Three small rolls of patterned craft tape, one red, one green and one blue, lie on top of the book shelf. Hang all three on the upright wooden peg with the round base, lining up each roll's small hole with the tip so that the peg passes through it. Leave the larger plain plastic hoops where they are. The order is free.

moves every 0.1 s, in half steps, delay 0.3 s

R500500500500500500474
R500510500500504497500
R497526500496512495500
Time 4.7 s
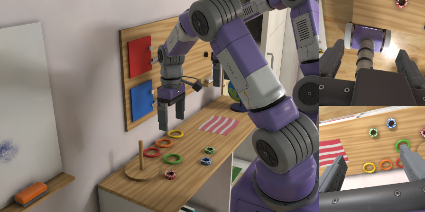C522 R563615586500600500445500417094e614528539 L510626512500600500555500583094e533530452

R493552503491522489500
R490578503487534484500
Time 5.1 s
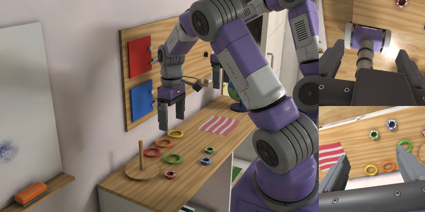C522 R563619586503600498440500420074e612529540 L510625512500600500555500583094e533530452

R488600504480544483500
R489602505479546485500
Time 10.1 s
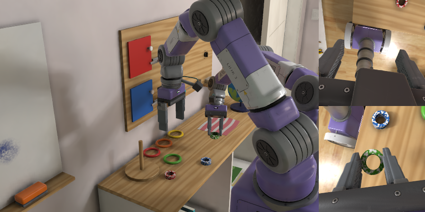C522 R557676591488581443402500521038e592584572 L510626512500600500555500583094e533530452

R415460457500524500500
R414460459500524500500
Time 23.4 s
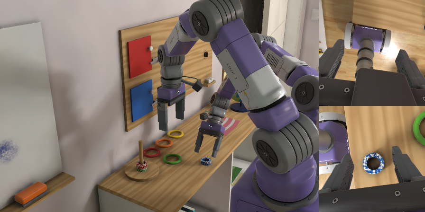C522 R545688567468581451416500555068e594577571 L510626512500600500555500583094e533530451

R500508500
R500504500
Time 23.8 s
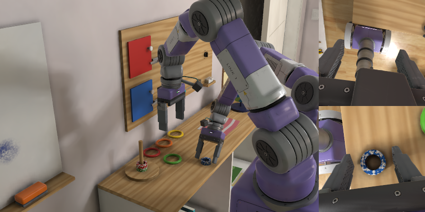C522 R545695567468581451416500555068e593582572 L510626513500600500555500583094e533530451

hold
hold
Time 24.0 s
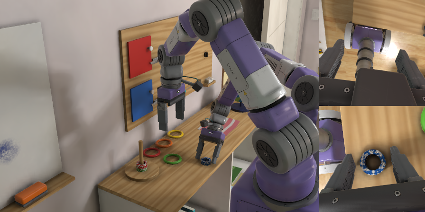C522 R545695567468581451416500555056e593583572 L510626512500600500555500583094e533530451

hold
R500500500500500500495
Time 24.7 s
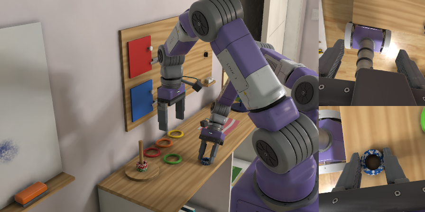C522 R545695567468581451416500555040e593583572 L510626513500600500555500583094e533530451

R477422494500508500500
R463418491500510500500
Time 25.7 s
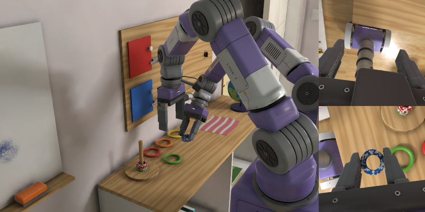C522 R522663562460581457426500568040e588560562 L510626513500600500555500583094e533530452

R406480480500512500500
R405492479499512502500
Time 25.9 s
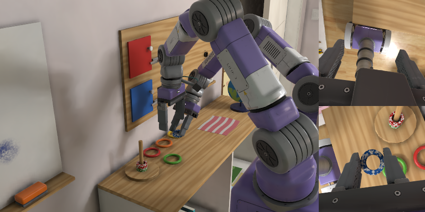C522 R513657560458581459429500571040e584557558 L510626512500600500555500583094e533530452

R407502479502512501500
R418506481502512501500
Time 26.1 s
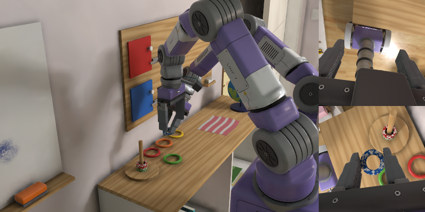C522 R503654558457581460433500574040e579557555 L510626512500600500555500583094e533530452

R431506483500508500500
R454504489500504500500
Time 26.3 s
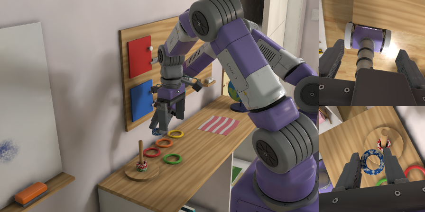C522 R492653556455581462436501577040e573559552 L510626513500600500555500583094e533530451

R473504493
R488502499
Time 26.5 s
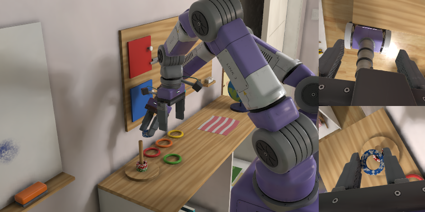C522 R485654554454581464439500579040e567562549 L510626513500600500555500583094e533530451

hold
R500500500
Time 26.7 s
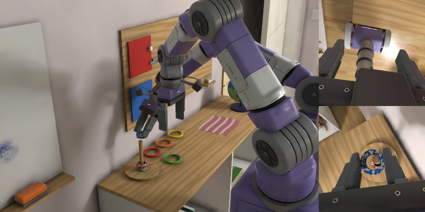C522 R479655553453581465440500580040e563565547 L510626512500600500555500583094e533530451

hold
R500502500
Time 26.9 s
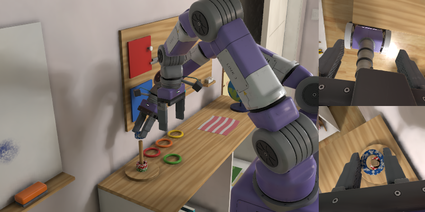C522 R478655553453581465440500580040e562566546 L510626512500600500555500583094e533530451

R500514500
R502526501
R502540501
R499552502
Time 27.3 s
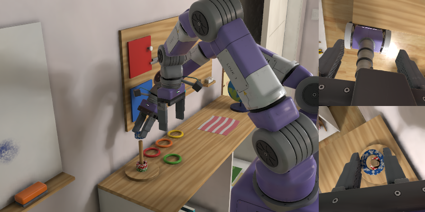C522 R478655553453581465440500580040e562566546 L510626513500600500555500583094e533530451

R500568500
R500580500
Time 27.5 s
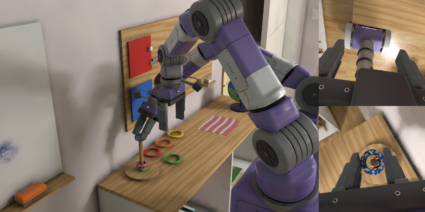C522 R478658552453581465440500580040e562568547 L510626512500600500555500583094e533530451

R500580500
R500568500
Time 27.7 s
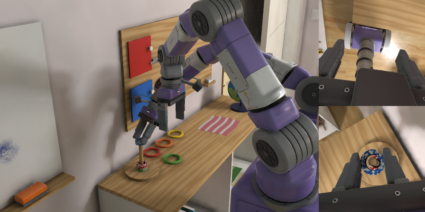C522 R478663553453581465440500580040e561572547 L510626513500600500555500583094e533530451

R500548500
R500528500500502500528
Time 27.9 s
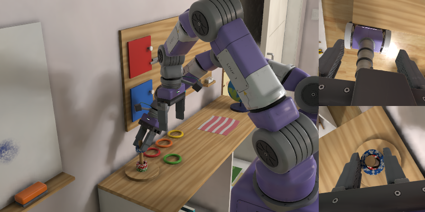C522 R478672553453581465440500580040e559579549 L510626512500600500555500583094e533530451

R500512500
R500504500
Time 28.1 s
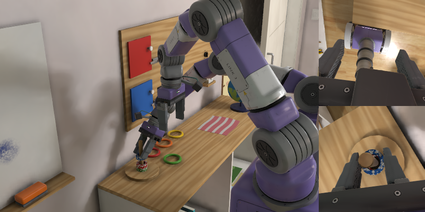C522 R478680553453581465440500580040e558585549 L510626513500600500555500583094e533530451

hold
hold
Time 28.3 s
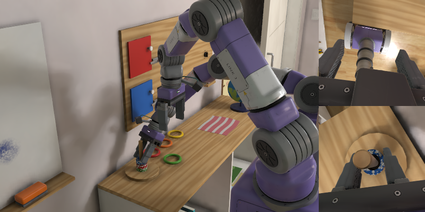C522 R478683553453581465440500580040e558588549 L510626513500600500555500583094e533530451

hold
hold
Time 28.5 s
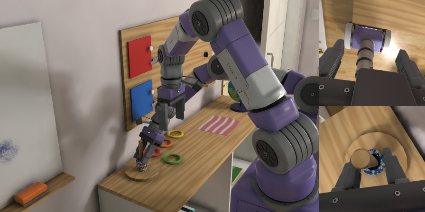C522 R478684553453581465441500581048e558588549 L510626513500600500555500583094e533530451

hold
hold
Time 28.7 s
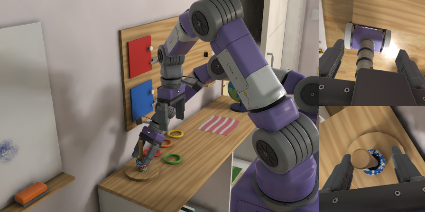C522 R478684553453581465441500581068e558588549 L510626513500600500555500583094e533530451

R511490508
R526476518
R545456530
R561442531
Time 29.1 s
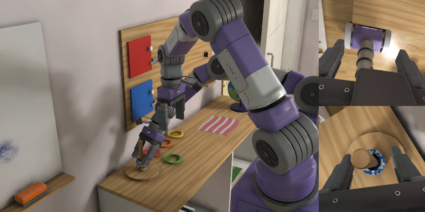C522 R478684553453581465441500581068e558588549 L510626513500600500555500583094e533530451

R572436512500498500500
R578438484e567414520
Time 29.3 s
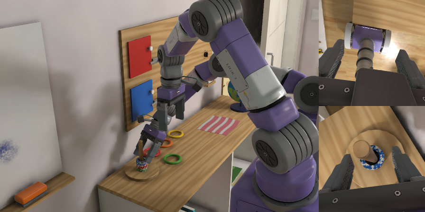C522 R481681555453581465441500581068e560585551 L509626512500600500555500583094e533530451

R575450453e564420511
R567460430
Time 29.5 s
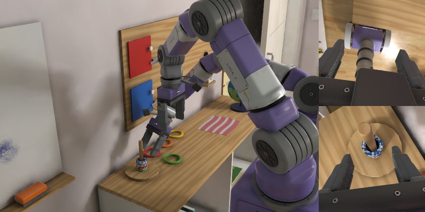C522 R487675558453581465441500581068e565577554 L510626513500600500555500583094e533530451

R556470427
R548476436
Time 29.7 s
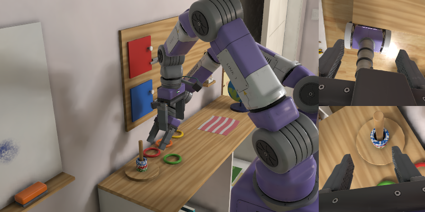C522 R496668557453581465440500580068e572567556 L510626513500600500555500583094e533530451

R532484454
R520492472
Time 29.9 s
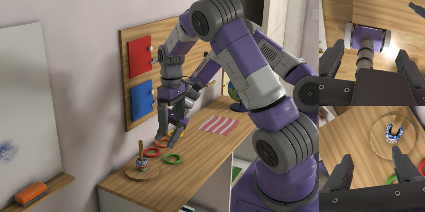C522 R504664549453581465440500580068e578559556 L510626513500600500555500583094e533530452

R509496487
hold
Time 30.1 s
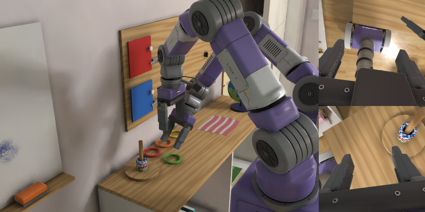C522 R509661542453581465440500580068e583554555 L510626512500600500555500583094e533530452

hold
hold
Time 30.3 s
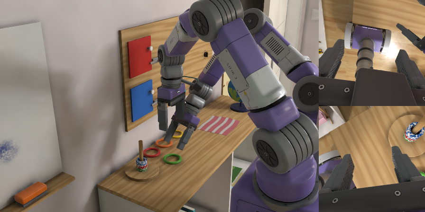C522 R511660539453581465440500580068e584553555 L510626513500600500555500583094e533530452

hold
hold
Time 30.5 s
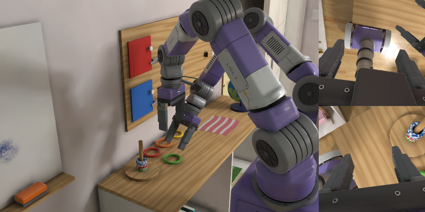C522 R512660538453581465440500580068e585552555 L510626513500600500555500583094e533530451

hold
hold
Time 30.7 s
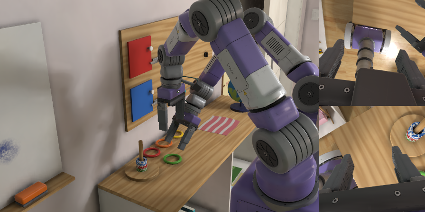C522 R512660538453581465440500580068e584552555 L510626513500600500555500583094e533530451

hold
hold
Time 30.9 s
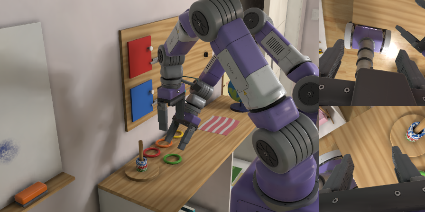C522 R512660538453581465440500580068e584552555 L510626513500600500555500583094e533530451

hold
hold
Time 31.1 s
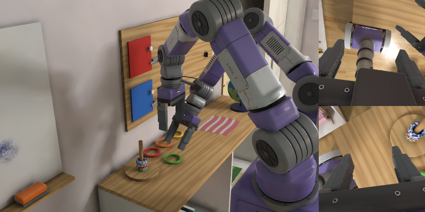C522 R512660538453581465440500580068e584552555 L510626513500600500555500583094e533530451

done
